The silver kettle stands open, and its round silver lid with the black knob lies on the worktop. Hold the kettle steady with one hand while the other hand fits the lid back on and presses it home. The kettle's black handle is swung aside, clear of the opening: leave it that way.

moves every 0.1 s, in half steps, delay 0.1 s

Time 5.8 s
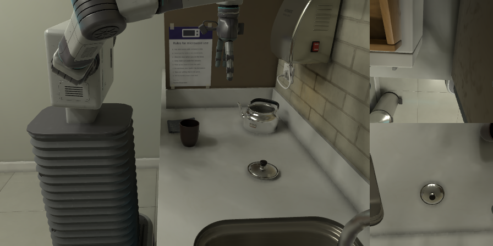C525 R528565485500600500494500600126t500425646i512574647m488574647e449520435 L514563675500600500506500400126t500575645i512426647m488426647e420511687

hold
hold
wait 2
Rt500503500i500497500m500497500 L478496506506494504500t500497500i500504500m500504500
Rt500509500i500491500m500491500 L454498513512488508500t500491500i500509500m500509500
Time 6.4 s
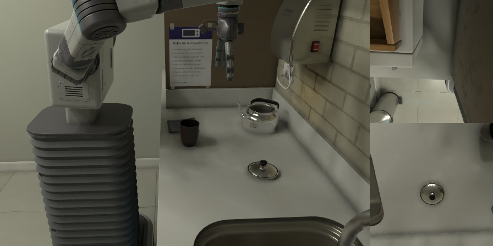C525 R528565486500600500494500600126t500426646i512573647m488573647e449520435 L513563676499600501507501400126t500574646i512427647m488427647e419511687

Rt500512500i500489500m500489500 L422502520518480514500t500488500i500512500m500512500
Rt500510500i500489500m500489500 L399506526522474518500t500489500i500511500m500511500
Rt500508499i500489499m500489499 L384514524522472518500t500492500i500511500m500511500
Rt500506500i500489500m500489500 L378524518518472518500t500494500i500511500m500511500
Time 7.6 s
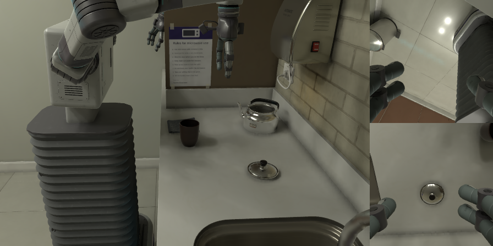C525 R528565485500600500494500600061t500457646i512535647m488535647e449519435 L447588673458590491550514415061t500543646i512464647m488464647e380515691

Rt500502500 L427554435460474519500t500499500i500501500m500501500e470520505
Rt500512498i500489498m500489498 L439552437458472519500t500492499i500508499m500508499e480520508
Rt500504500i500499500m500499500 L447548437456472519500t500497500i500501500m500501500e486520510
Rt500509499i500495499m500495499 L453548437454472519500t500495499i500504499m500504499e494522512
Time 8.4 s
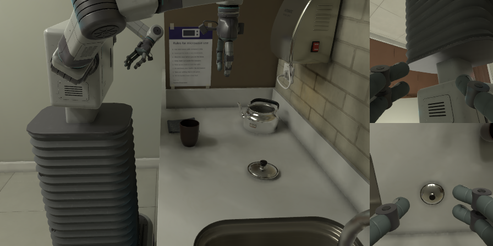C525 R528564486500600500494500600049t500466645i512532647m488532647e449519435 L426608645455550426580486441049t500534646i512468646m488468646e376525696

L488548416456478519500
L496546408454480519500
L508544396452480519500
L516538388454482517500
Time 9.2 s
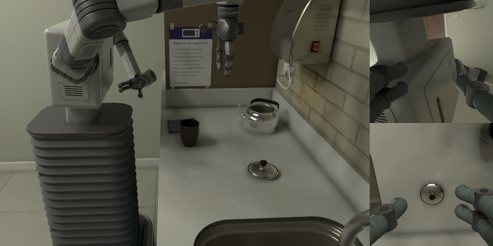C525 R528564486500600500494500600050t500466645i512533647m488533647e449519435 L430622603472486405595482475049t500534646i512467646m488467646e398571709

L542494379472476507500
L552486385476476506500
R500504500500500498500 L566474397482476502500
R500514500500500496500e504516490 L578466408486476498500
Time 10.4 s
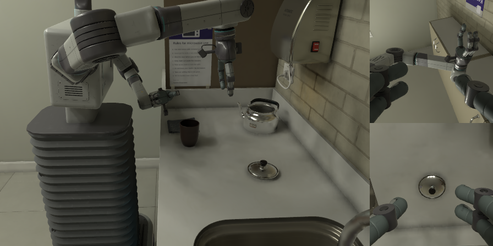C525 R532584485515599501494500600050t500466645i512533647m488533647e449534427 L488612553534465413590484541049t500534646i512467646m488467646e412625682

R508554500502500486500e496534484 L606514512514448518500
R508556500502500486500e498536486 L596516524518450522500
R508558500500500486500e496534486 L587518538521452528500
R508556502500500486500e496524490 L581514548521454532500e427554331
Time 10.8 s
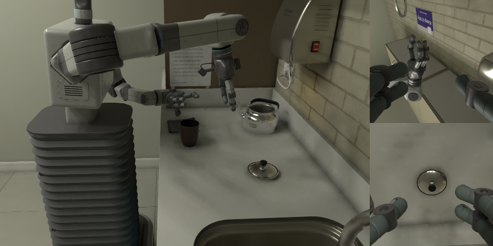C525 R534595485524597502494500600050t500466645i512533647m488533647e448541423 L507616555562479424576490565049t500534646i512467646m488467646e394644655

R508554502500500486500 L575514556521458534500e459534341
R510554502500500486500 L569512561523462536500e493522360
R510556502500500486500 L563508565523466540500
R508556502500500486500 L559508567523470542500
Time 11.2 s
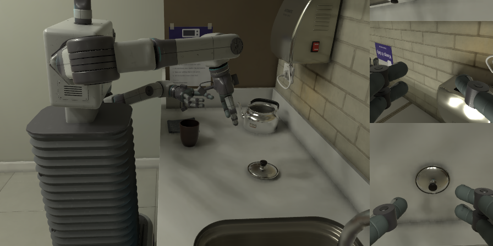C525 R537607485533594502494500600050t500466645i512533647m488533647e447545422 L522619566582508443557494582049t500534646i512467646m488467646e391649627

R508556502500498486500e498530492 L557506569523474544500
R508554502502500486500e498532492 L555506571521476546500e605498460
R508552502502500486500 L553504575521480548500e621490474
R508548502500500488500 L551504575519484550500e630480491
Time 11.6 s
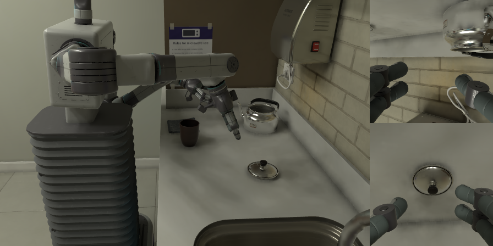C525 R539619485543590503494500600050t500466645i512533647m488533647e447551420 L535622581582543463543497590049t500534646i512467646m488467646e412649618

R506538502500500490500 L547500575517488548500e628470503
R502532502500500492500 L541500573515490544500e618464508
R502522502500500494500 L527498555511494534500e588466508
R500516502500500494500 L517496538508496524500
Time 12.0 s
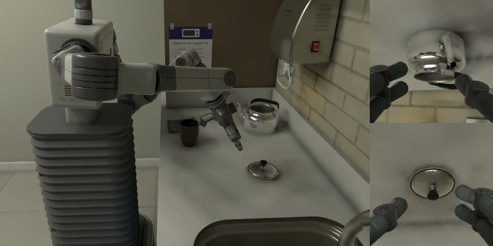C525 R541628485548587503494500600050t500466645i512533647m488533647e447552420 L544624596566571475536499593049t500534646i512467646m488467646e434642619

L506496520504498514500
hold
hold
L498498502
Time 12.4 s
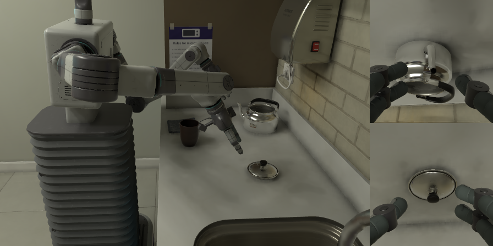C525 R541630485550586503494500600050t500466645i512533647m488533647e447553420 L546624599560577478535500594049t500534646i512467646m488467646e438640620

hold
R498498502
hold
R496496502 L498496504
hold
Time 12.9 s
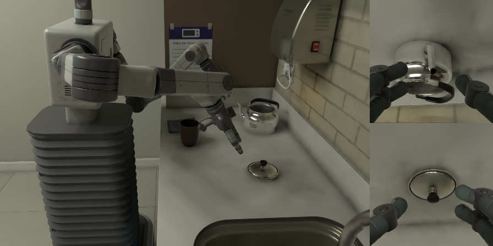C525 R541630485550586503494500600050t500466645i512533647m488533647e447553420 L546624599560577478535500594049t500534646i512467646m488467646e438640620

hold
hold
R510502504t500505501i500494500m500494500 L504504500t500495500i500505500m500505500
R522510504t500505501 L514514496
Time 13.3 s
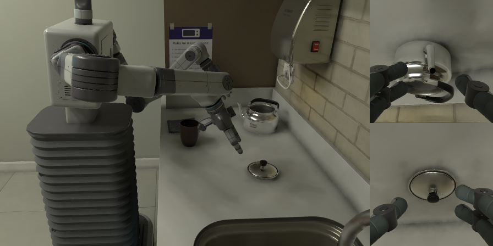C525 R542630485550586503494500600048t500467645i512532647m488532647e448553421 L546624599560577478535500594048t500533646i512468647m488468646e438640620

R540520505t500505500i500494500m500494500 L524524492t500495500i500505500m500505500
R554528505t500504499i500497499m500497499 L534534489t500498500i500501500m500501500
R564534505t500511497i500492498m500492498 L540542485t500492498i500506499m500506499
R568540505t500502500i500499500m500499500 L544548485t500497500i500502500m500502500
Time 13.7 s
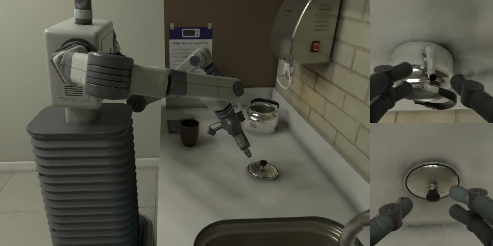C525 R555637486550587503494500600030t500476644i512524646m488524646e457553426 L555632596560577478535500594034t500526645i512474646m488474646e440640620

R560544505 L540544487t500493498i500505499m500505499
R546544503t500496501e545510537 L532538489t500487496i500511497m500511497
R528532503e531510527 L520526492t500502501i500500501m500500501
R516522502e522512518 L512518494t500506502
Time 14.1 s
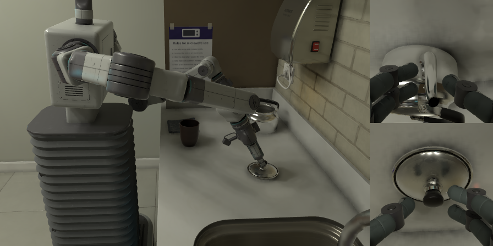C525 R564645486550587503494500600035t500473645i512525647m488525647e466555433 L561640594560577478535500594020t500518643i512481645m488481645e442639619

R506510502e512508510 L506508498
Lm500497500
Li500499500
hold
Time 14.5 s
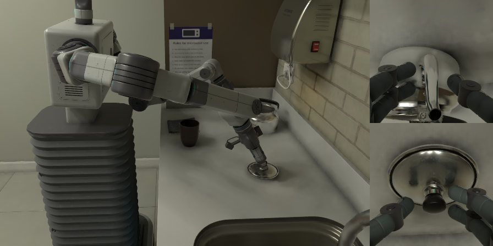C525 R565647486550586503494500600035t500473645i512525647m488525647e467556434 L562641593560577478535500594033t500526645i512475647m488475646e442638619

hold
hold
hold
R498494502
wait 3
R498500504t500505500i500495500m500495500 Lt500495500i500506500m500505500
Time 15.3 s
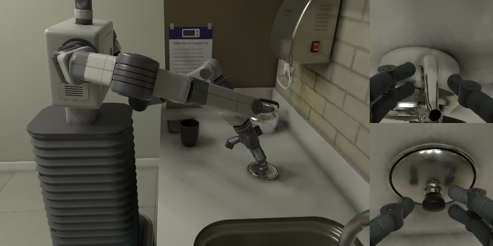C525 R565647486550586503494500600035t500473645i512525647m488525647e467556434 L562641593560577478535500594033t500526645i512475647m488475646e442638619

R500502506 L500498502
Rt500505500i500495500m500495500 Lt500495500i500506500
Rt500505500i500495500m500495500 Lt500495500i500506500m500505500
Rt500505500i500495500m500495500 Lt500495500i500506500
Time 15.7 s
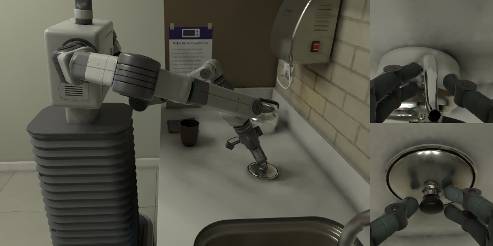C525 R565648487550587503494500600024t500479645i512520647m488520647e467556434 L562641593560577478535500594022t500520645i512482647m488480646e442638619

Rt500505500i500495500m500495500 Lt500495500i500506500m500505500
Rt500499500i500494500m500495500 Lt500495500i500506499m500505500
Rt500499500i500494500m500499500 Lt500495500i500506499m500505500
Ri500493499m500500499 Lt500495500i500501499m500505500
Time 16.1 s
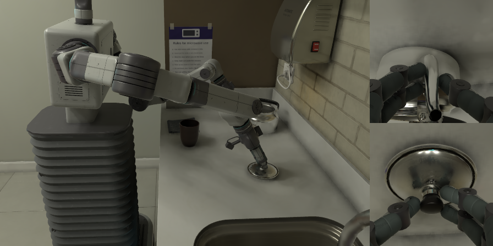C525 R565647487550586503494500600020t500478646i512516647m488517647e467556434 L562641593560577478535500594011t500515646i512487647m488486646e442638619

R498496502i500493499 L498498502t500501500m500505500
R500482504i500493499 Lm500505500
R500464510t500503499i500498499m500499500 Li500501500m500505500
R502440524t500507498i500497498m500496499 Lm500505500
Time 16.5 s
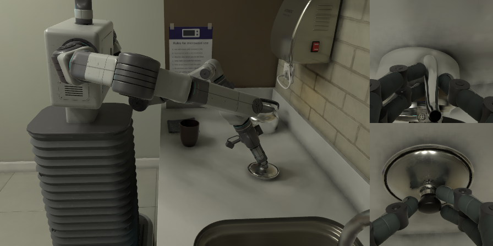C525 R566644487550586503494500600020t500478646i512513648m488517646e467555434 L562641593560577478535500594009t500515646i512487647m488491647e442638619

R501426536t500508497i500496498 Lt500498500m500501500
R505418552 Lt500494498i500503499m500502499
R507422568i500494498m500496499e525470533 Lt500491497i500506498m500504498
R510436586t500507498i500493498m500495499e537468549 Lt500490496i500508497m500506497
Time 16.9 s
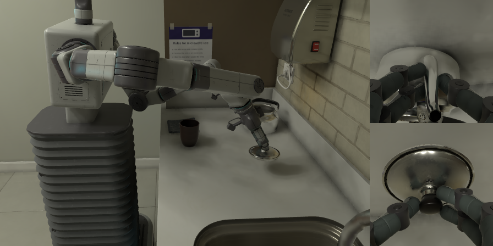C525 R567629497550586503494500600018t500480645i512514647m488516646e469550437 L562641593560577478535500594005t500513645i512487647m488495646e442638619

R510454594m500495498e543474559
R510464598e545480565 Li500510496
R510468600 Lt500492497m500501500
R510470604
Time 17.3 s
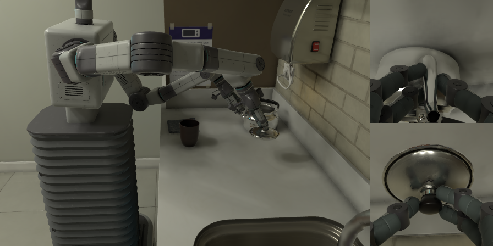C525 R570621518550587503494500600018t500480646i512513647m488516646e478545450 L562641593560577478535500594002t500512645i512487647m488498644e442638619

R510472602
R512476602
R514478604
R516482602e532502591
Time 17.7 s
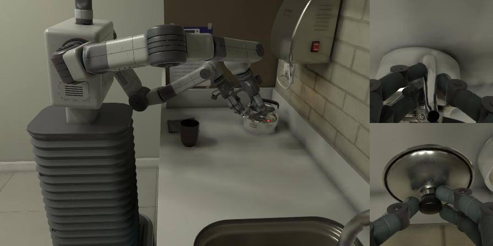C525 R573616542550587503494500600017t500480646i512513647m488516646e486544466 L562641594560577478535500594002t500512645i512487647m488498645e442638619

R518484604e530506599
R522490600e524510600
R524494600
R524498598
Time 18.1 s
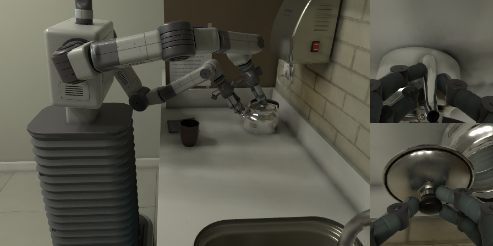C525 R579615563550587503494500600017t500480646i512513647m488516646e491545487 L562641594560577478535500594002t500512645i512487647m488498645e442639619

R524500594
R520510584
R515522562t500508497i500493497m500495498
R507526534t500509497m500494498
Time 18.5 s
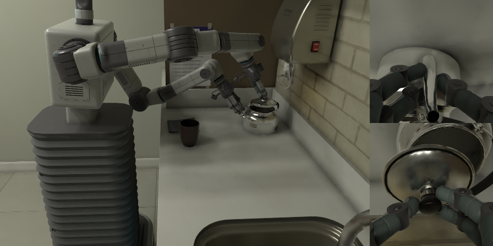C525 R583619579550587503494500600017t500480645i512513647m488516646e492552506 L562641594560577478535500594002t500512645i512487647m488498645e442639619

R502528514t500507498i500494498m500495499
R498516500
hold
R498496496
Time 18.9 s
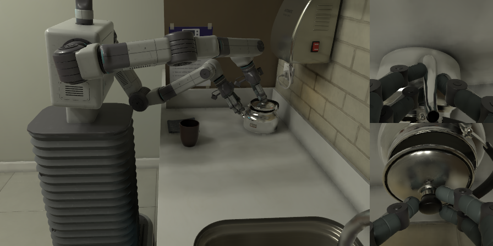C525 R584622580550587503494500600017t500479646i512513647m488516646e492555509 L562641594560577478535500594002t500512645i512487647m488498645e442639619

hold
hold
hold
R496498496 L498496498
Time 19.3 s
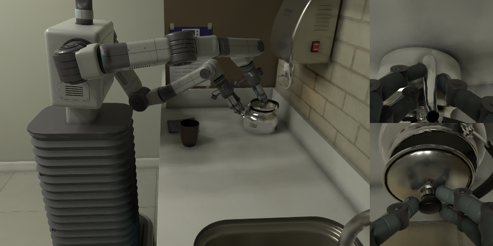C525 R584622580550586503494500600017t500479646i512513647m488516646e492555509 L562641594560577478535500594002t500512645i512487647m488498645e442639619

L498494496
hold
R496496498
hold
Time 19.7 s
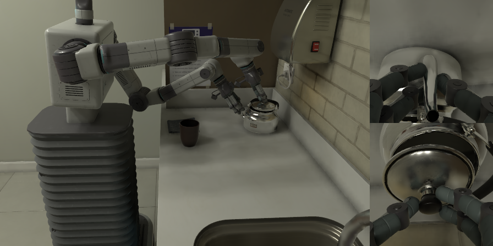C525 R584622579550587503494500600017t500479646i512513647m488516646e492555508 L562641594560577478535500594002t500512645i512487647m488498645e442639619

hold
R496496502502500502500t500509497i500493497m500494498 L498496498
R494498506504500502500
R492500508t500510497
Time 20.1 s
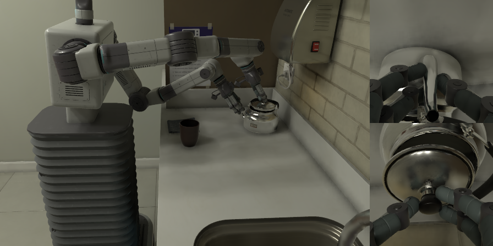C525 R583622580549587504494499600017t500480646i512512647m488516646e492555508 L562641593560577478535500594002t500512645i512487647m488498645e442639619

R492500506504500500500i500493497
R494502502
R496506498
R496508498 Li500511495m500499500
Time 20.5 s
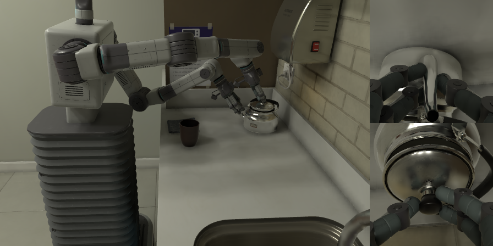C525 R583624581549587505494497600017t500480646i512513647m488516646e492555508 L562641593560577478535500594002t500512645i512487647m488498645e442639619

R498506500
R498506500
R496510498 Li500510496m500502499
R498514498500500500500
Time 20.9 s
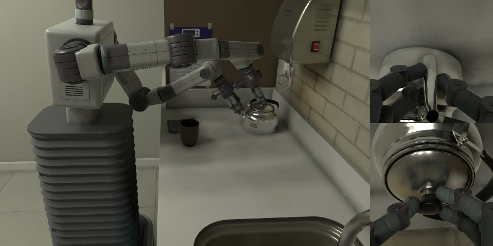C525 R583626581549587505494497600017t500480646i512512647m488516646e492557508 L562641593560577478535500594002t500512645i512487646m488498644e442639619

R498516498
R498520496t500510496i500492497m500492497
R500524496t500512496i500491497m500491497
Rt500513495m500490496
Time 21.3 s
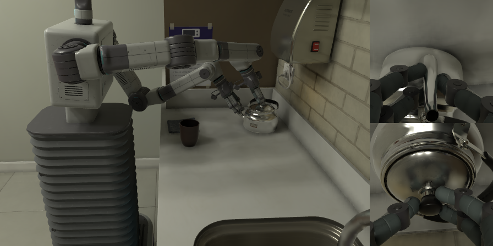C525 R583627581550587506494496600016t500480645i512512645m488515646e492558509 L562641593560577478535500594002t500512645i512487646m488499644e442639619

R500524494i500490497m500491497
hold
R500524494
R500522494
R498508496
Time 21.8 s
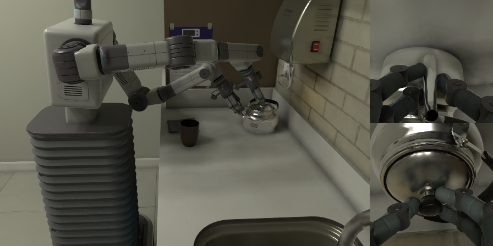C525 R583627582549587506494496600016t500480645i512512645m488515646e492558509 L562641593560577478535500594001t500512645i512487646m488499644e442638619

R496496498
R496494498
hold
hold
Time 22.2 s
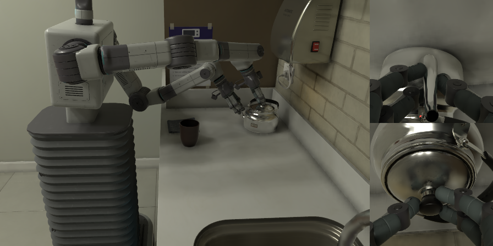C525 R583626581549587505494497600016t500480645i512512646m488516646e492557509 L562641594560577478535500594001t500512645i512487646m488499644e442639619

Rt500510497i500492498m500493498 Lt500494498i500508497
R494498498t500503499i500497499m500498499 Lt500498499i500503499
Rt500499500i500501500m500501500 Lt500501500i500499500m500499500
Rt500499500i500502500 L498496498t500501500i500499500m500498500
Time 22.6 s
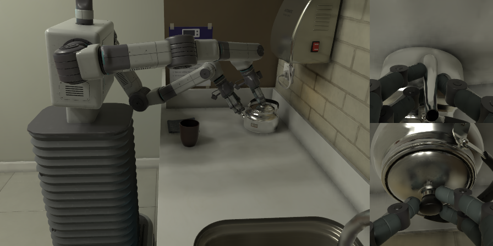C525 R583626582549587505494497600017t500480645i512512646m488516647e492557509 L562641593560577478535500594002t500512645i512486647m488499644e442639619

Rt500498500i500502500m500501500 Lt500502500i500498500m500497500
R496496498t500498500i500503500m500502500 Lt500502500i500498500m500497501
R490486498t500494500i500508500m500506500 Lt500505500i500494500m500492501
R484472498t500489500i500517500m500513499 Lt500511500i500489500m500482502
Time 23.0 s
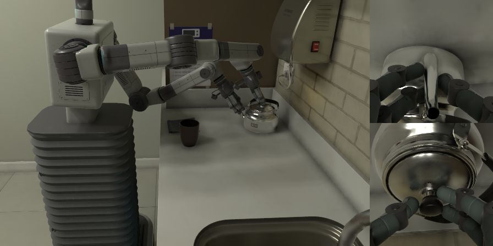C525 R582626581549587505494497600024t500476645i512516646m488520647e492557509 L562641593560577478535500594009t500516646i512483647m488495644e442639619

R476454494t500485500i500519500m500516500 Lt500515500i500485500m500477502
R466442489t500483500i500520500m500518500 Lt500518500i500483500m500476502
R458432481t500487500i500515500m500514500 Lt500518500i500482500m500478501
R455428473t500493500 L494494500t500514500i500485500m500482501
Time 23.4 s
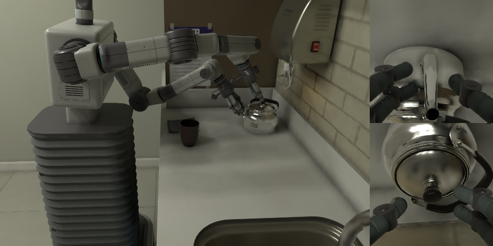C525 R577617580549587505494497600059t500460646i512536647m488537647e492548501 L562641593560577478535500594046t500533646i512467647m488472647e442639619

R455430467 L486482504i500492500m500489500e498500494
R455432463 L472466507
R459438467 L454444511
R463446471 L438428515
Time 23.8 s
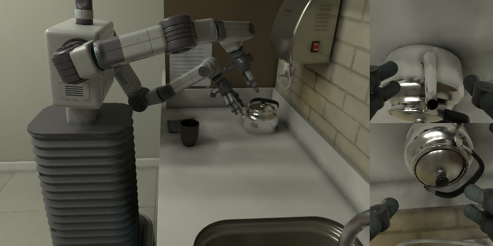C525 R568603573549587506494497600069t500456646i512543646m488543646e489538490 L558637594560577478535500594069t500543646i512457647m488458647e440639619

R470460479 L430422515m500499500
R480474488 L430428511e492502494
R490484494 L442442507
L460462503
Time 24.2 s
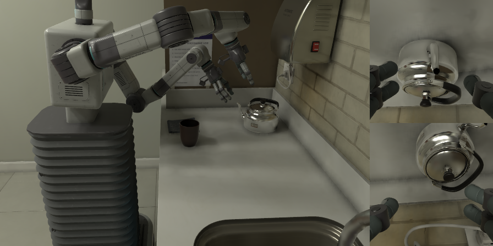C525 R563596570549587506494497600069t500456646i512543646m488543646e487534485 L545622597560576478535500594069t500544646i512457647m488457647e438640618

L478482502
hold
L498496500
hold
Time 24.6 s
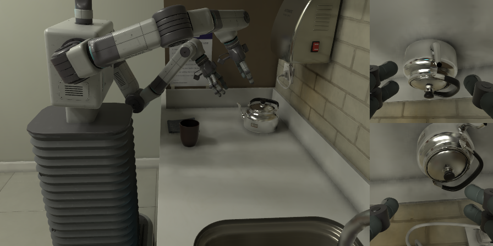C525 R563596569549587505494497600069t500456646i512543646m488543646e487534485 L541619598560577478535500594069t500544646i512457647m488457647e438640618

hold
hold
hold
hold
